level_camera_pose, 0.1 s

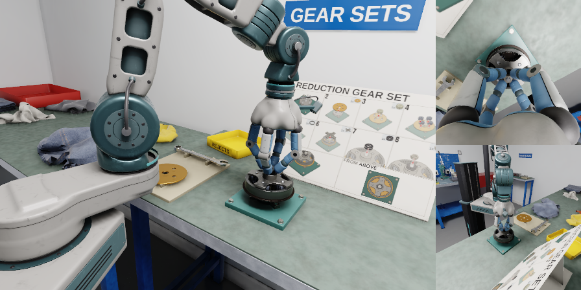R 134 264 573, 0 100 0, -50 0 -86, 17, tips 0 -19 158, 18 0 157, 0 18 158, -18 0 157. Base. Camera 371, 1 36 93, 100 -4 0
R533566393500600500450500414017t500500500i500500500m500500500r500500500 B500500500

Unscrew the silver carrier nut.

R533566393500600500449500414001t500505498i494500497m500492496r506500497
